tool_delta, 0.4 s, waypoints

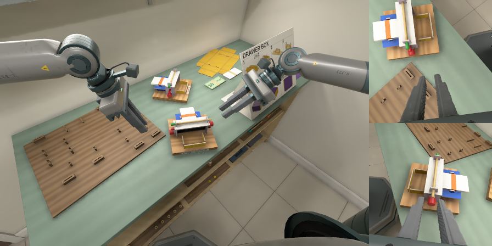R 151 449 445, -70 71 -12, -17 0 99, 28. L -137 419 347, 31 95 5, 17 0 -99, 18. Base. Camera 579, 0 76 65, 100 0 0

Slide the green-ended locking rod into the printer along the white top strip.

done
